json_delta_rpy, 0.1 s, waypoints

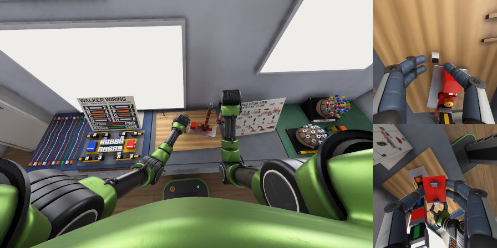R 485 -259 1039, -17 5 -99, -87 47 17, 33, tips 0 -25 145, 12 26 146, -12 26 146. L 566 -30 802, 0 0 -100, 97 -24 0, 34, tips 0 26 145, 12 -25 147, -12 -25 147. Base. Camera 99 -7 1703, 49 -4 -87, -8 -100 0

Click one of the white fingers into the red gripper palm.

{"right": {"position": {"x": 45.2, "y": 22.5, "z": 67.3}, "rotation": {"roll": -0.4, "pitch": -4.0, "yaw": 2.3}, "grip": 0.15, "thumb": {"thumb_x": 0.0, "thumb_y": 29.9, "thumb_z": -12.5}, "index": {"index_x": 0.0, "index_y": -28.1, "index_z": -11.5}, "middle": {"middle_x": 0.0, "middle_y": -28.1, "middle_z": -10.5}}, "left": {"position": {"x": 0.1, "y": 1.0, "z": 0.0}, "rotation": {"roll": -0.2, "pitch": 0.3, "yaw": 0.3}, "grip": 0.28, "thumb": {"thumb_x": 0.0, "thumb_y": 0.1, "thumb_z": -0.7}, "index": {"index_x": 0.0, "index_y": -0.1, "index_z": -0.3}, "middle": {"middle_x": 0.0, "middle_y": 0.2, "middle_z": -0.4}}, "base": {"forward": 0.0, "left": -0.3, "turn_left": 0.0}}
